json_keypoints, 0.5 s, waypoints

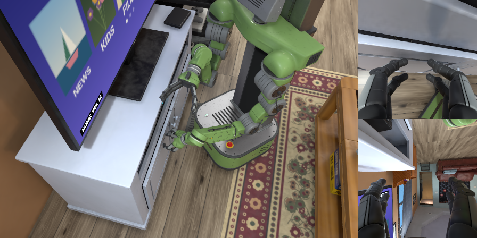R 474 64 820, 78 52 -34, -55 83 0, 126, tips 18 -74 147, 18 74 147, -18 74 147, -18 -74 147. L 501 12 441, 31 -59 -74, -69 -68 25, 40, tips 18 28 147, 18 -28 147, -18 -28 147, -18 28 146. Camera 854 715 1821, -28 -48 -83, -86 50 0
{"right": {"points": [380.1, 1.8, 860.8, 514.5, 3.0, 819.8, 433.9, 124.8, 819.4], "thumb": [18.4, -73.9, 146.7], "index": [18.4, 73.7, 146.7], "middle": [-18.4, 73.7, 146.7], "ring": [-18.4, -73.7, 146.7]}, "left": {"points": [463.6, 82.7, 530.1, 480.2, -8.7, 448.5, 521.6, 32.0, 433.3], "thumb": [18.3, 28.4, 146.6], "index": [18.4, -27.5, 146.8], "middle": [-18.4, -28.0, 146.8], "ring": [-18.4, 27.9, 146.5]}}

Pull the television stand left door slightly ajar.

{"right": {"points": [380.1, 1.6, 860.9, 514.4, 2.8, 819.8, 433.8, 124.6, 819.6], "thumb": [18.4, -73.8, 146.7], "middle": [-18.4, 73.6, 146.7], "ring": [-18.4, -73.6, 146.7]}, "left": {"points": [340.1, -2.1, 457.7, 357.1, -94.0, 376.8, 398.0, -53.1, 361.1], "thumb": [18.3, 27.4, 146.6], "index": [18.4, -28.1, 147.2], "middle": [-18.4, -27.6, 146.8], "ring": [-18.4, 27.5, 146.9]}}
